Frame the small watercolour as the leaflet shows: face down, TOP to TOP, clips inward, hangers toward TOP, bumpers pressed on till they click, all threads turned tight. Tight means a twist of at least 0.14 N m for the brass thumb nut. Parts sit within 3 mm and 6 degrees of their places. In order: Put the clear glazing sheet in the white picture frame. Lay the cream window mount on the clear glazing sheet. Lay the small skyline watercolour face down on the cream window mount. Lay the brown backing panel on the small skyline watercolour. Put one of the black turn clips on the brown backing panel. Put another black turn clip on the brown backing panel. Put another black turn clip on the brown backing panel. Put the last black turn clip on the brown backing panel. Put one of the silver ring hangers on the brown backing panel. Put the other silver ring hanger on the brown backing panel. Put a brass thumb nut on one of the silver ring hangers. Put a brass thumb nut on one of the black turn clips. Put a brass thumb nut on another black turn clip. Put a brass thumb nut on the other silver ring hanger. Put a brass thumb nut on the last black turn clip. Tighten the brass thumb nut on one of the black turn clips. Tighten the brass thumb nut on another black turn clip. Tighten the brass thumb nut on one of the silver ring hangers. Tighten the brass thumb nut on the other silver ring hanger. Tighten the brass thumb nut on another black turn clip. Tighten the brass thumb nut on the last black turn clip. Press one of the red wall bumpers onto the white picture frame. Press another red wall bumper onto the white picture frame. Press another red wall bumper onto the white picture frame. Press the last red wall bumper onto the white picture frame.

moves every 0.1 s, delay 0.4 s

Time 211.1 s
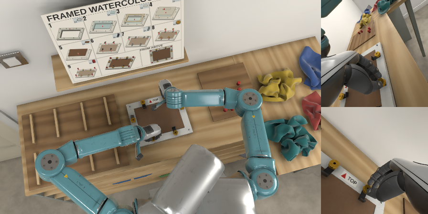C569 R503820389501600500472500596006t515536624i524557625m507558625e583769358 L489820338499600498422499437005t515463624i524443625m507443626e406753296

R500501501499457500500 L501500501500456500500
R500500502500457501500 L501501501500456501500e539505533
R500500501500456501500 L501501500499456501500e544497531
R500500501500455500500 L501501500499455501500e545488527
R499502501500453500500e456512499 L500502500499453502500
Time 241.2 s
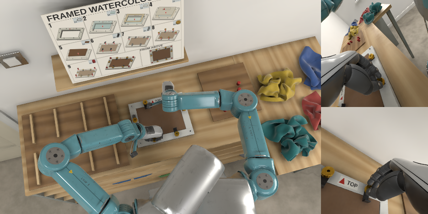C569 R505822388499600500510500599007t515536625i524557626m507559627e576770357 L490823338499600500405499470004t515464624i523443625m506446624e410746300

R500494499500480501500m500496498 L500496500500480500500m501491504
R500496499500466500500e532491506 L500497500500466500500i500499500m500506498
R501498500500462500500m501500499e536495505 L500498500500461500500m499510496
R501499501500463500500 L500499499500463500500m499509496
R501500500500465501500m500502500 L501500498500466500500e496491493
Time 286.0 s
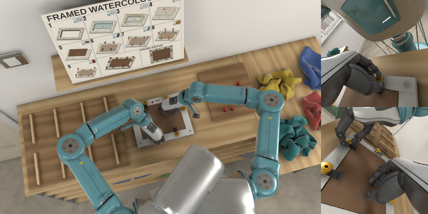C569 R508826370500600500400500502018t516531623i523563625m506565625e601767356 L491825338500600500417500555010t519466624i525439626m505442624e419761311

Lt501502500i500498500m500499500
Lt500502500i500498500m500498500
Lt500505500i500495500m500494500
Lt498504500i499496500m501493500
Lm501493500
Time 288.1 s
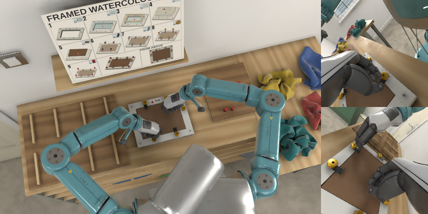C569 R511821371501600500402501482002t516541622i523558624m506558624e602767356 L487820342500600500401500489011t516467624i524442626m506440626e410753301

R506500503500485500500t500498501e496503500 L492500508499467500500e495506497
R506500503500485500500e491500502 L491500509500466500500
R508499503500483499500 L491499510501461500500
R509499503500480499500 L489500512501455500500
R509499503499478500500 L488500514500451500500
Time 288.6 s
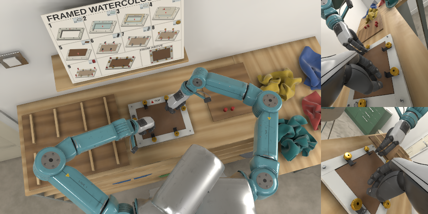C569 R515820372500600500411500454005t515537624i524558625m506557625e599769356 L482820346500600499426499433005t515464624i524443625m506443626e408742296

R510500504500477500500 L488500513500450500500e521501525
R510500504500477500500 L489500513500450501500e527499529
R510499503500478499500 L488500513500450501500e530499529
R509499503500479499500 L488500512500450501500e532502528
R508499503500481500500 L488500512500451501500e531504525
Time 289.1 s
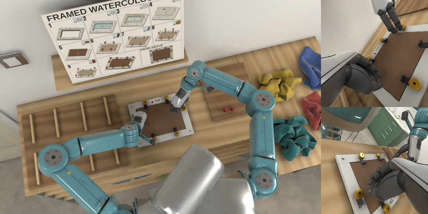C569 R519820374500600499432500426005t515537624i524557625m506557625e593770357 L477820352501600499494499400005t515463624i524443625m506443626e409748299

R506501502500487500500 L490502510499458501500e526506520
R504504501500493499500 L493505507499467500500e520507515
R502504501500497499500 L496504504500481500500
R500502500 L499502501500493501500
hold
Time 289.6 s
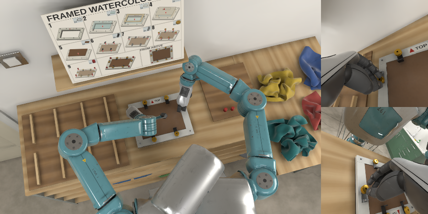C569 R524819375500600499464499407005t515537624i524557625m506557625e585769358 L470819359501600501574500433005t515463624i524443625m506443626e424748313

hold
hold
hold
hold
R500500499
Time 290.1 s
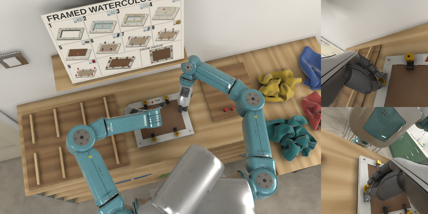C569 R525820376501600499468500405005t515537624i524557625m506557625e584770358 L469821360500600500588500452005t515463624i524443625m506443626e430750317

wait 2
R500506500501499501500 L500505500
R501510500501503501500 L499509500500503499500
R501508500501524501500e527503498 L499507500500524499500
R501505501500547500500e549502495 L500506499499547500500
R502505501499559500500e559502490 L500505499499559500500
R502505501499560500500m500502502e556497487 L500504499500560499500m501495502
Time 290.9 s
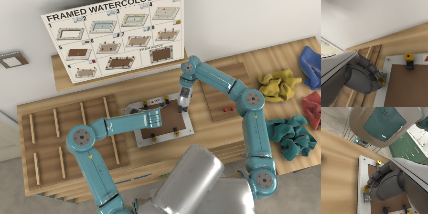C569 R525821375500600500469500405005t515537624i524557625m506557625e584770358 L469821360500600500588500452005t515463624i524443625m506443626e430750317

R502505500499555500500e546491486 L499504499500555499500m501493503
R501505500499549501500e534485488 L499504500500550500500i500500501m501493504
R501505500499544501500t500499500m500502503e523483491 L499504500500544500500m501492504e484494478
R501504500499537500500 L499504500500537499500t500501500e493491487
R501505500499531500500 L499504500499531499500m501491505e498489493
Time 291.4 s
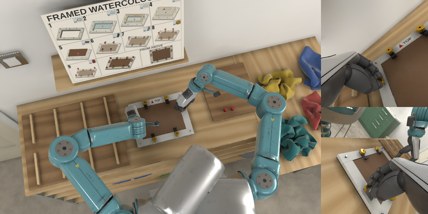C569 R525822375500600501412501453005t515537624i524557625m506556624e606770354 L469822360500600500530500405003t515463624i524443625m506447623e414749305

R502506499499529500500m501504502e505502497 L499504500499529500500m501490505
R502506499498529500500t500501500m501504503e503515498 L499504501500528500500t500501501e499502499
R501506499498529500500m501504502e500524500 L500505502500529500500m501490505e493522499
R501506500499530500500m500503502e496527501 L499505502500529500500i499500499m501489505e491536499
R501506500499530500500m500503502e491523502 L499504501500530500500m501488505e493540502
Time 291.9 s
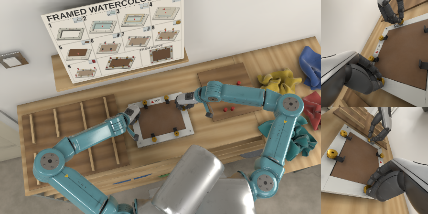C569 R525822375500600502403499525005t515536624i524557625m506555625e617762350 L468822360500600500457500410003t515463624i524443626m506446623e407745295

R501506500499532500500 L499504501500532499500t500499499e499540506
R501506500498541499500 L499505502499541499500m500487505e508543514
R500506500498550499500 L499505502499549500500i500501500e519536525
R500502500499538500500 L500501501499538499500i501501500m500488505
R501497499 L501497501
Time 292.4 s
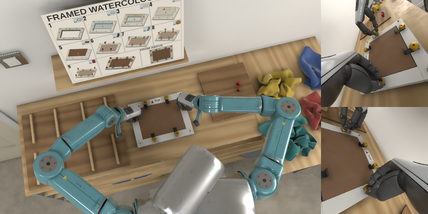C569 R525822375499600502429498570005t515537624i524557625m507557625e616771350 L468822360499600500418500443005t515464625i523443625m506445624e404755295

R502496499499487499500m500503502 L501495500500487501500i500502500m501489505
R501496500500463499500 L501496499500463501500i500501500m501500500
R501497500500454500500m500498499 L500497498500453500500m500508497e481483475
R501499500500456501500m500498498 L500498499500456499500m499509496
R500500502500460501500m500498498 L500499500500461499500i500499500m499506497
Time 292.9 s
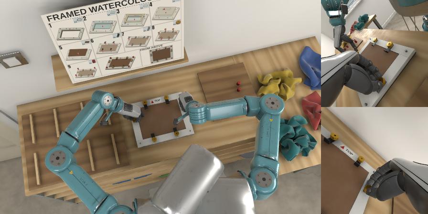C569 R525821375499600501482499598006t515537624i524557625m507558626e603774355 L468821361501600500400501500008t515463624i524443625m506437628e410768302

R500500501500461501500 L501501499500462500500
R500499501500461500500 L501501499499461500500e498506497
R500499501500460500500 L501500500500460500500e500520501
R500500502500458500500 L499500501500457500500
R500501501500455500500 L500500501501454500500
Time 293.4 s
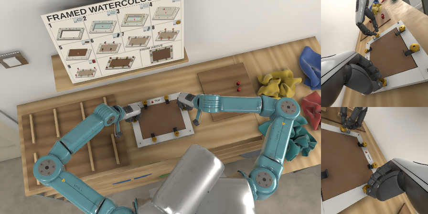C569 R525820374500600500422500562006t515537624i524557625m507558625e617772350 L468820360500600500424500435005t515463624i524443625m506441626e402760292

R500501501500452500500e473516510 L501500501501452500500
R499500500500447500500 L501500501500447500500
R499501500500442500500 L501500501499442500500e537504541
R499501501500439500500 L501501501499439501500e543501541
R499503500501440500500 L501503501499441502500
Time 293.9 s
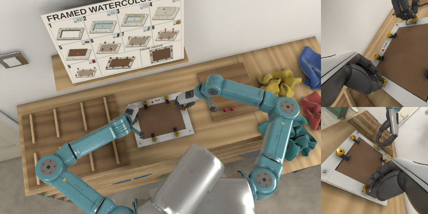C569 R525820375500600500400500501005t515537624i524557625m507557625e614772351 L468820360500600499481499402006t515463624i524443625m506442625e404765295

R499506499501459499500 L501506500499459502500e532507523
R500509500 L500510499e513505509
R501507500501516499500 L499508499500516501500e489497493
R502505501500543499500 L500506499500544500500e470492478
R502505501500558499500 L500505499499558500500t500499500i500501500e459492467
